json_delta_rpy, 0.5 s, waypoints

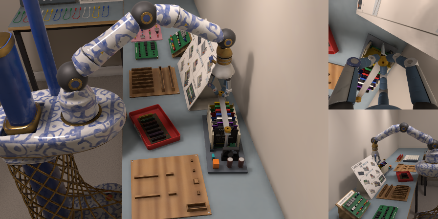R 639 93 142, 0 0 -100, 99 -15 0, 19, tips 0 -18 145, 15 8 145, -15 10 146. Base. Camera 322 -1063 1003, 5 78 -63, 100 -9 -3

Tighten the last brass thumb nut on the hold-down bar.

{"arm": {"position": {"x": -1.6, "y": -2.6, "z": 0.0}, "rotation": {"roll": 0.0, "pitch": 0.2, "yaw": 10.8}, "grip": 0.16, "thumb": {"thumb_x": 0.0, "thumb_y": -2.6, "thumb_z": 0.1}, "index": {"index_x": 2.2, "index_y": 0.7, "index_z": 0.5}, "middle": {"middle_x": -2.3, "middle_y": 1.0, "middle_z": 0.5}}}
